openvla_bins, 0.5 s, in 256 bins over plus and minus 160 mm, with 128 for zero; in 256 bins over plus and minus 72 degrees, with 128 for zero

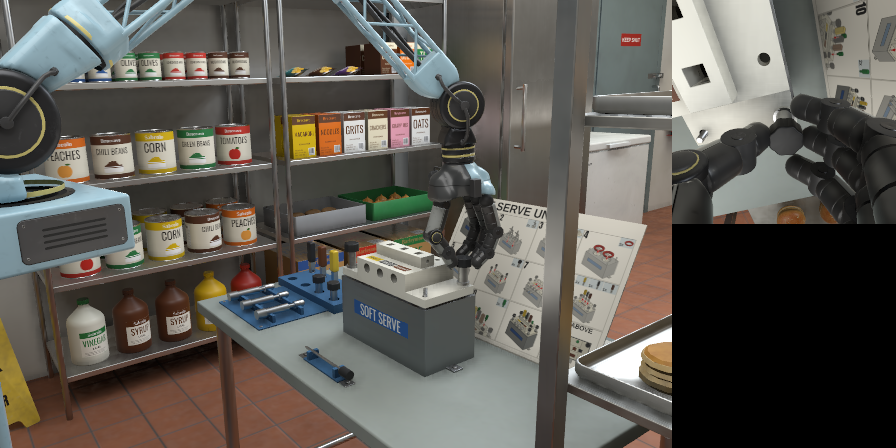R 237 58 1108, 8 97 22, 95 -15 28, 25, tips 0 -23 175, 30 14 175, 0 25 178, -30 13 175. Base. Camera 527, -3 -97 -23

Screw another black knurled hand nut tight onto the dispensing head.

128 128 128 130 216 149 16 128 129 127 128 128 128 128 128 128 128 128 128 128 128 128
